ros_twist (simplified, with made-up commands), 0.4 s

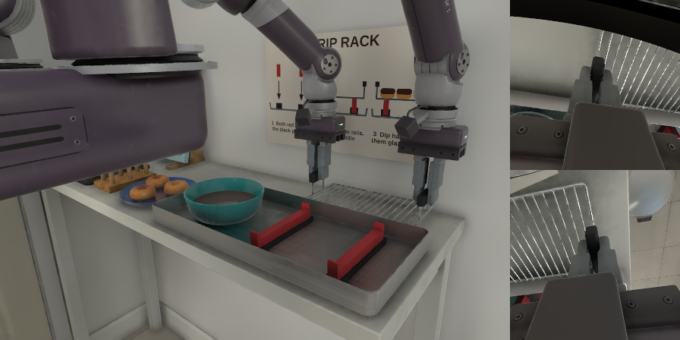R 530 -302 62, 0 0 -100, 0 -100 0, 12. L 531 -82 62, -1 0 -100, 0 -100 0, 12. Base. Camera -111 -473 298, 71 64 -29, 66 -75 -4

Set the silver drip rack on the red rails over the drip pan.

right_twist: {linear: {x: -0.057, y: -0.002, z: 0.089}, angular: {x: 0.00, y: 0.00, z: 0.00}}
right_gripper: {position: 0.000}
left_twist: {linear: {x: -0.058, y: -0.001, z: 0.090}, angular: {x: 0.00, y: 0.00, z: -0.01}}
left_gripper: {position: 0.000}
cmd_vel: {linear: {x: 0.000, y: 0.000}, angular: {z: 0.000}}
